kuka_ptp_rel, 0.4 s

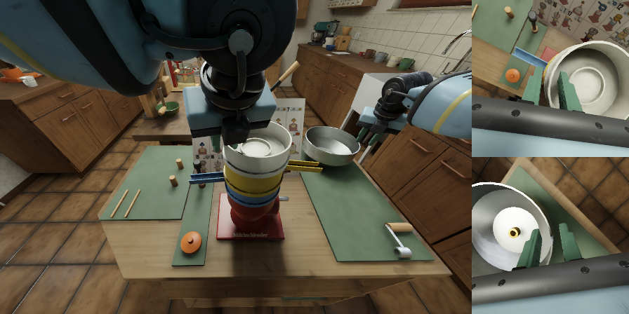R joints 129 43 -104 52 -91 78 43, 682 -480 946, 21 -16 -96, -56 -83 1, 28. L joints 154 14 -93 106 -80 94 105, 450 20 1105, 40 12 -91, 26 -96 -1, 24. Torso joints 379. Base. Head 0 42. Camera 208 0 1288, 74 0 -67, 0 -100 0

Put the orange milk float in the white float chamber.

R: PTP_REL {A1 0.03, A2 0.03, A3 -0.01, A4 0.11, A5 -0.02, A6 0.02, A7 0.07}
L: PTP_REL {A1 4.01, A2 0.51, A3 3.41, A4 -4.87, A5 5.06, A6 5.43, A7 -2.31}
